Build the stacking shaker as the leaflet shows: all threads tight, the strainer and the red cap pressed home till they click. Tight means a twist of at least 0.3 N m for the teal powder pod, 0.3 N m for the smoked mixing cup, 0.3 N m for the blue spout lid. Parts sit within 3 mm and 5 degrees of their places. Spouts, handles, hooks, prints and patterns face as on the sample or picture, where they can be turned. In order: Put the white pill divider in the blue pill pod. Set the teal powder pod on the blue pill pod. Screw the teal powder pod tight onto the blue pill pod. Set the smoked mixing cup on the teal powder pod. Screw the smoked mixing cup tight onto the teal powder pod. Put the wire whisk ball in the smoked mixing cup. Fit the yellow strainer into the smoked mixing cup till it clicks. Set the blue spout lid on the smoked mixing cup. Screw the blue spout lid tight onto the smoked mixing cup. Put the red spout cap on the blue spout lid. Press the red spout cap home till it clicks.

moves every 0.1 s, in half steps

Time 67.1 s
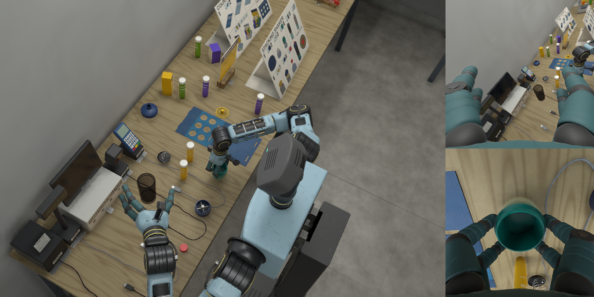C557 R525912498500600500447500415057t520464630i519537631m481524629r481476630e598842513 L468786398477529593593535512112t519566631i519434631m481434631r481566631e490829300

Re478444533
Ri501446473m501463481r501536481e477446529
Re480448526
Re479452522
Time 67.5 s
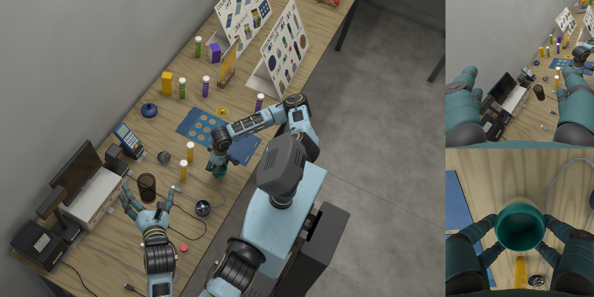C557 R525912498500600500447500415057t520464630i519537631m481524629r481476630e595834518 L468786399477529593593535512112t519566631i519434631m481434631r481566631e490829301

Ri501446473m501463481r501536481
Rt498537487i501446473m501463481r501536481
Ri501446473m501463481r501536481
R504500499i501446473m501463481r501536482
Ri501446473m501463481r502536482
Ri501446473m502463481r502536482
